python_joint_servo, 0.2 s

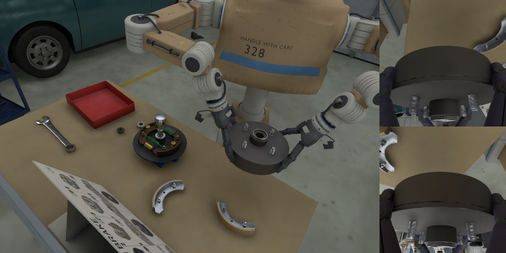R joints 87 32 -92 110 -58 2 -12, 360 -70 192, 0 50 -87, -100 1 1, 126, tips 0 -77 145, 0 78 145. L joints 99 31 -110 112 -43 6 -8, 360 73 193, 0 -50 -87, 100 1 -1, 126, tips 0 76 145, 0 -76 145. Torso joints 575. Base. Camera 967 -128 744, -75 -12 -65, -23 97 8
right.servo_j([1.517, 0.556, -1.607, 1.919, -1.014, 0.040, -0.204])
right.gripper.move(0.126)
right.move_thumb(0.000, -0.077, 0.145)
right.move_index(0.000, 0.078, 0.145)
left.servo_j([1.731, 0.535, -1.925, 1.949, -0.748, 0.106, -0.137])
left.gripper.move(0.126)
left.move_thumb(0.000, 0.076, 0.145)
left.move_index(0.000, -0.076, 0.145)
torso.move(0.575)
base.move(0.000, 0.000, 0.000)

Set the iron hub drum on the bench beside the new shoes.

right.servo_j([1.469, 0.536, -1.620, 1.882, -0.958, 0.013, -0.258])
right.gripper.move(0.123)
right.move_thumb(0.000, -0.031, 0.151)
right.move_index(0.000, 0.009, 0.148)
left.servo_j([1.674, 0.497, -1.929, 1.902, -0.697, 0.076, -0.174])
left.gripper.move(0.121)
left.move_thumb(0.000, 0.030, 0.151)
left.move_index(0.000, -0.008, 0.147)
